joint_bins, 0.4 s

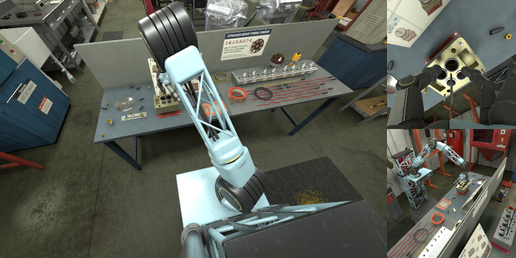R joints -30 41 -22 86 17 58 138, 771 208 966, -4 0 -100, -70 -72 3, 45, tips 0 -35 176, 30 124 157, 0 33 178, -30 123 159. Torso joints 475. Base. Camera 9 188 1614, 54 -12 -83, -22 -98 0

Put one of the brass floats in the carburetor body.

149 125 130 117 132 150 109 61 128 131 128 128 128 128 128 124 128 128 128 128 128 128 128 128
